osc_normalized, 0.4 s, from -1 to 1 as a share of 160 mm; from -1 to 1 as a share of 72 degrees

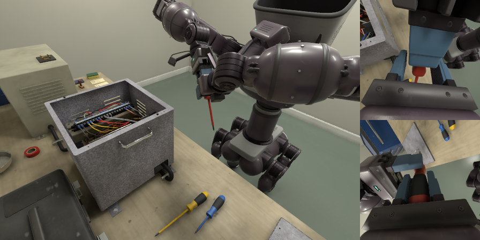R 605 -33 448, 33 62 -71, -35 -61 -70, 30. L 617 -12 426, -35 -61 -71, -87 50 0, 50. Camera 1048 321 717, -54 -58 -61, -74 67 2

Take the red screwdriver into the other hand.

[-0.052, -0.111, 0.122, 0.000, 0.000, 0.000, 0.99, 0.046, 0.080, 0.094, 0.000, 0.000, 0.000, -0.06]
